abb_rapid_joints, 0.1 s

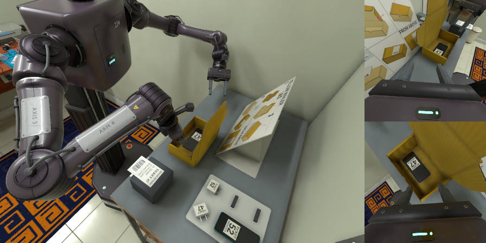R joints 54 54 -61 125 -74 -26 -70, 442 -120 125, 32 30 -90, 62 -78 -5, 68. L joints 41 58 -41 89 -64 25 -148, 539 183 149, 16 -81 -56, -98 -20 0, 60. Torso joints 779. Base. Camera 541 -556 682, -16 67 -72, 96 28 5
T_ROB_R: MoveAbsJ [54.1,54.3,-61.0,125.3,-74.4,-26.2,-70.5], vmax, fine, tool0;
T_ROB_R: g_MoveTo 68.4;
T_ROB_L: MoveAbsJ [40.7,58.2,-41.3,88.6,-63.9,25.1,-148.0], vmax, fine, tool0;
T_ROB_L: g_MoveTo 59.9;
Set_torso [778.7];
Set_base [0.0,0.0,0.0];

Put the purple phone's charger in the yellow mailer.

T_ROB_R: MoveAbsJ [55.1,58.6,-60.9,128.8,-76.1,-26.9,-60.0], vmax, fine, tool0;
